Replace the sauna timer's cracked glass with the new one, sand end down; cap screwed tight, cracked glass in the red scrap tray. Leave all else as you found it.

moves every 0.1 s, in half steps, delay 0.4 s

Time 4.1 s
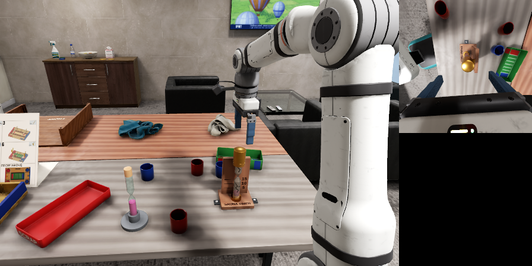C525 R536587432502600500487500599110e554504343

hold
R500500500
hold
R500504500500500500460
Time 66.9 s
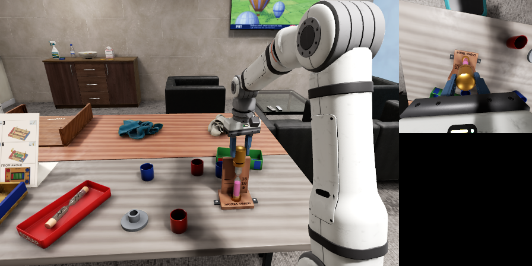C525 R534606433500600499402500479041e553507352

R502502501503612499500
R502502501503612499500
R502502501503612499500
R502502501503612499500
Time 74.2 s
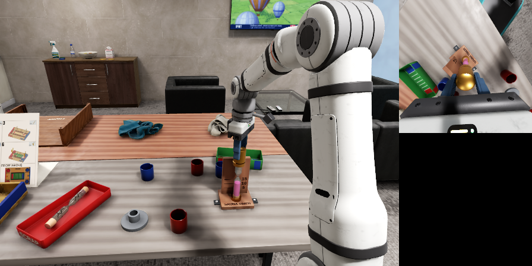C525 R534606433501600499440500420041e552507352

R500500500502612501500
R500500500503612499500
R500500500503612499500
R502500501503612499500
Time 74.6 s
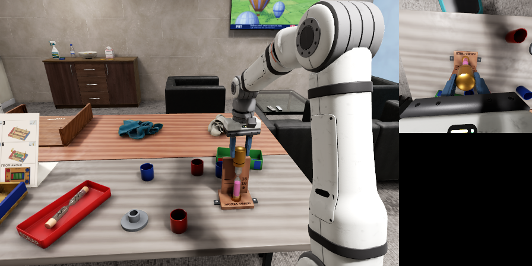C525 R534607433500600499401500490041e553507352

R502500501503612499500
R502500501503612499500
R502500501501612498500
R502500501501612498500
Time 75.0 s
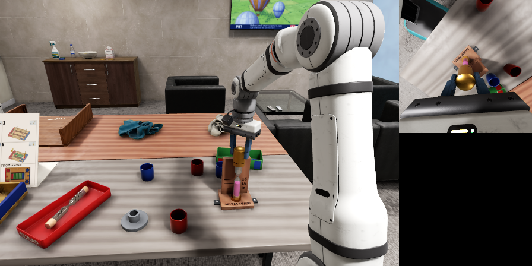C525 R534607433500600499425500566041e553507352

R502500501501612498500
R502502501500610500500
R500502500500606500500
R500502500500598500500
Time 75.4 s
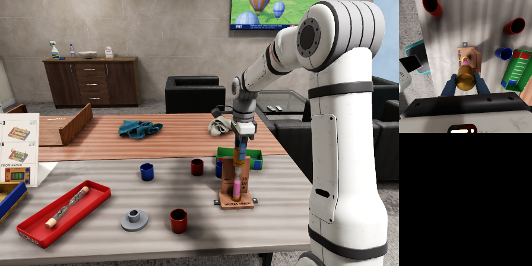C525 R534607434500600499497501600041e553507352

R500502500500574500500
R500502500500548500500
R500502500500524500500
hold
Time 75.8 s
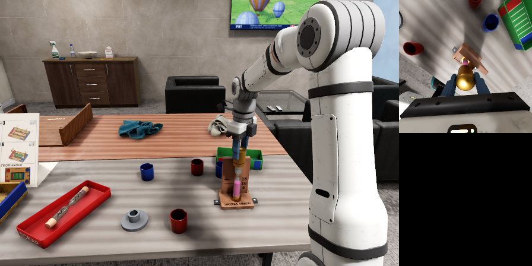C525 R534607434500600500570500571041e553507352

hold
R500500500500500500512
hold
hold
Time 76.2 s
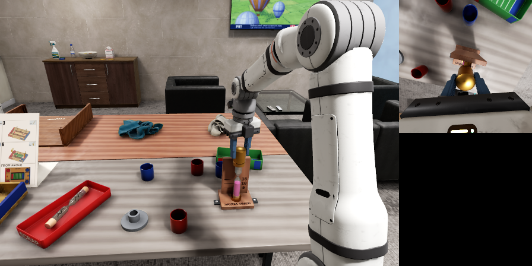C525 R534607434500600500592500539041e553507352

R500500500
R500500500500498500500
R500500500500486500500
R500500500500468500500
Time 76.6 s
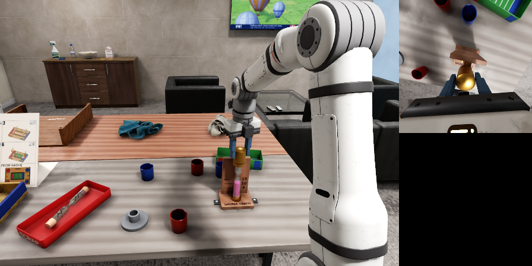C525 R534607434500600500592500538049e553507352

R500500500500442500500
R500500500500418500500
R500500500501402498500
R500498500501394498500
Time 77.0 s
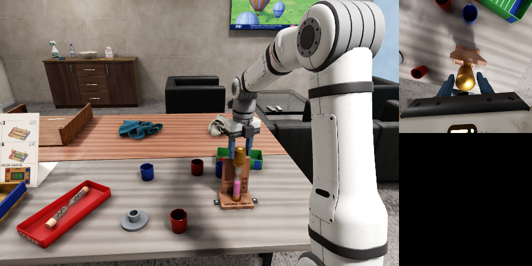C525 R534607434500600500591500542053e553507352

R500498500500392500500
R500500500500392500500
R500500500500392500500
R501500498500392500500
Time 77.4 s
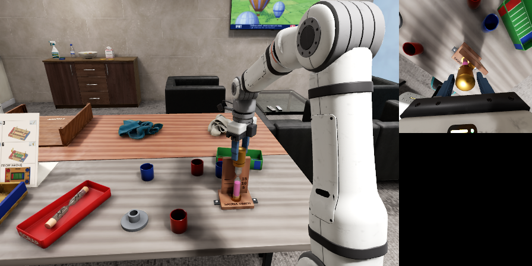C525 R534607434500600500555500583053e553507352

R501498498500392500500
R500500500501392498500
R500500500501392498500
R500500500498390499500
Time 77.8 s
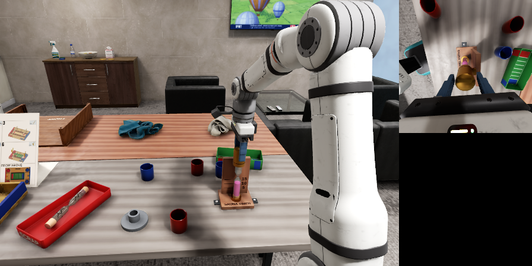C525 R534607434500600500479500598053e553507352

R500498500498390499500
R500498500500392500500
R500500500500392500500
R500500500501392498500
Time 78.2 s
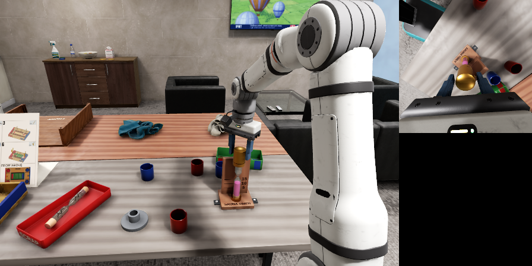C525 R534607434500600500416500554053e553507352

R500500500501392498500
R500500500500392500500
R500500500500392500500
R500500500500392500500
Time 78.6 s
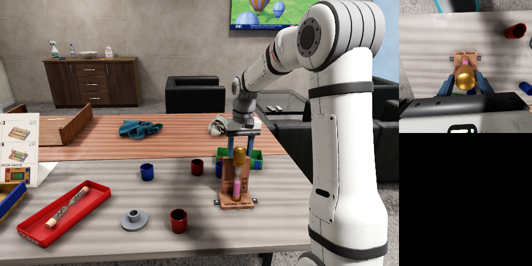C525 R534607434500600500403500477053e553507352

R501498498500392500500
R500498500500392500500
R500500500501396498500
R500500500501406498500
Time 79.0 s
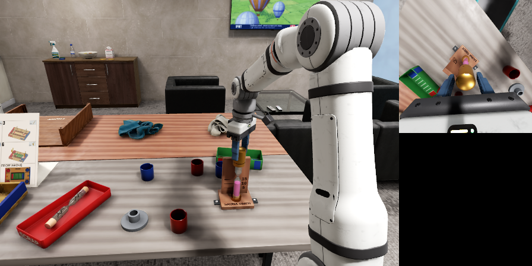C525 R534607434500600500448500414053e553507352

R500500500500430500500
R500498500500454500460
R500500500500476500460
R500500500500490500460
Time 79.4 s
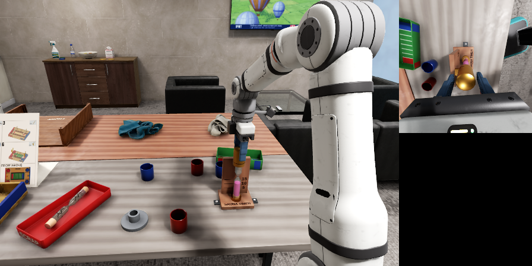C525 R534607434500600500524500403053e553507352

R500500500500494500460
R500500500500498500490
R500500500500512500490
R500500500500532500490
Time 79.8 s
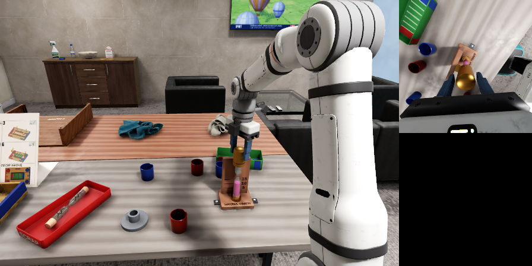C525 R534607434500600500558500419047e553507352

R500500500500562500500
R500500500500586500500
R500500500500602500500
R500500500502608501500
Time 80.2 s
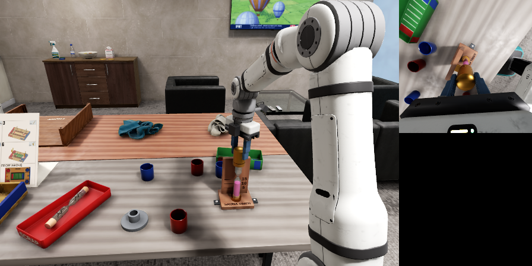C525 R534607434500600500558500418041e553507352

R500500500502610501500
R500500500502612501500
R500500500502612501500
R500500500502612501500
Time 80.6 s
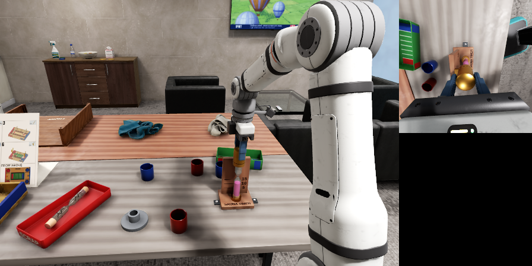C525 R534607434500600500504500400041e553507352

R500500500502612501500
R500500500502612501500
R500502500502612501500
R500502500502612501500
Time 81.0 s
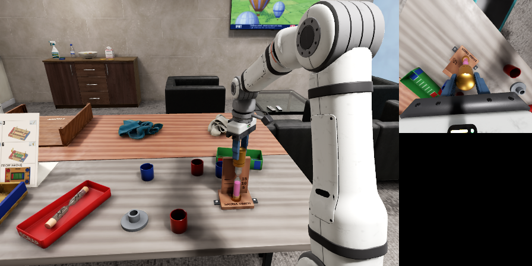C525 R534607434500600499430500429041e552507352

R500502500502610501500
R500502500502610501500
R500502500502612501500
R500502500502612501500
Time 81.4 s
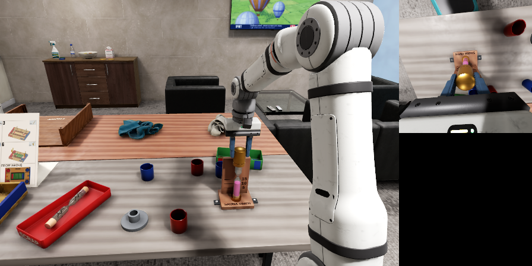C525 R534607433500600499400500503041e552507352

R500502500502612501500
R500502500502610501500
R500502500502606501500
R500502500502598501500
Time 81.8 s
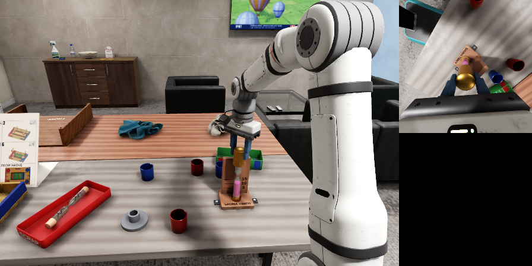C525 R534607433500600499434501575041e553507352

R500502500502576501500
R500502500503550499500
R500502500503526499500
hold
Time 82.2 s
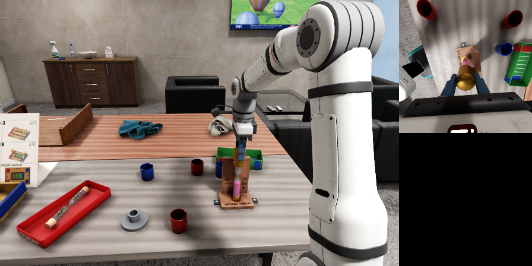C525 R534607433500600499507501600041e553507352

hold
R500502500503516499500
R500502500503534499500
R502502501500566500500
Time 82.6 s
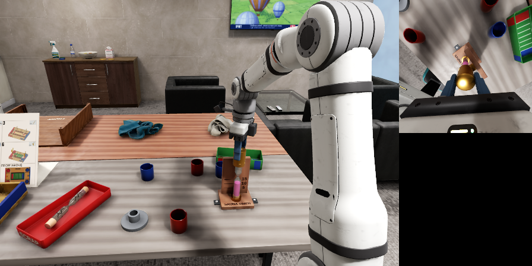C525 R534607434500600499545501589041e553507352

R503502499500586500500
R503502499500576500500
R500502500500558500500
R500500500500536500500
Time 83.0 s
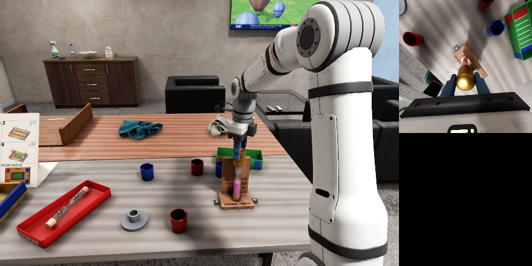C525 R534607434500600500552500585041e552507352

R500500500502518501500
hold
hold
R501500498500508500517
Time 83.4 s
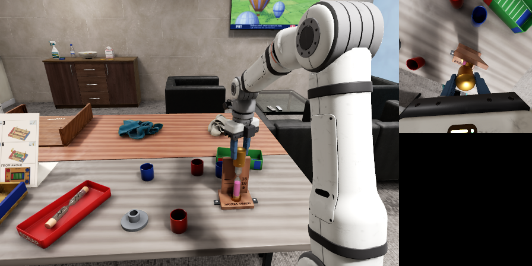C525 R534607434500600500585500553041e552507352

hold
hold
hold
hold
hold
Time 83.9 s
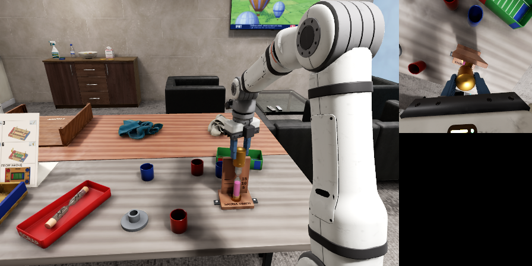C525 R534607434500600500587500549041e553507352

hold
R500490500
R500476500
R500454500
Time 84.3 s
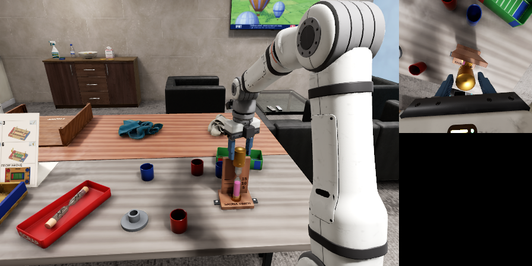C525 R534607433500600500588500547058e553507352

R500436500
R500426500
R500428500
R500446500
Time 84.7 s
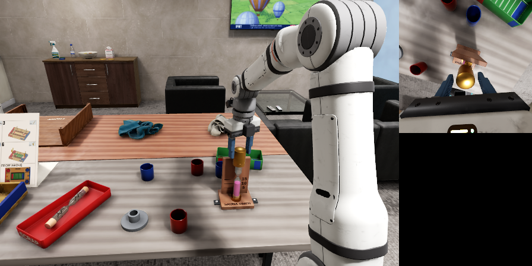C525 R534605434500600500589500546058e553506351

R500466500
R500484500
hold
hold
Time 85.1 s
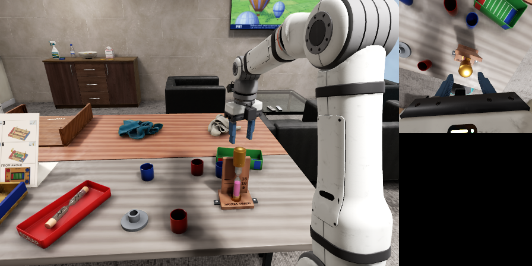C525 R534590434500600500589500546058e554505346

hold
hold
hold
hold
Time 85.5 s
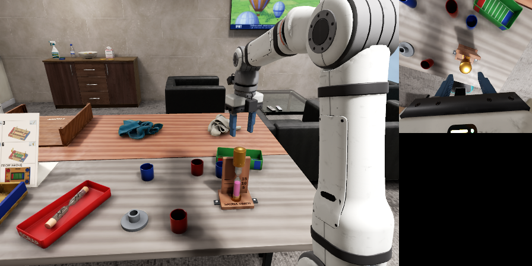C525 R534586434500600500589500546058e554504345

hold
hold
hold
hold
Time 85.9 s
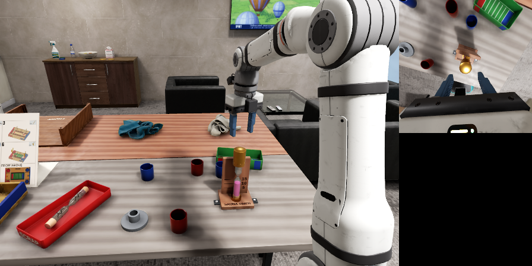C525 R534586434500600500589500546058e554504345

hold
hold
hold
hold
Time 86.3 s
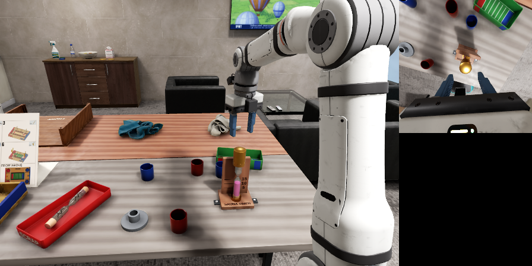C525 R534586434500600500589500546058e554504345

done
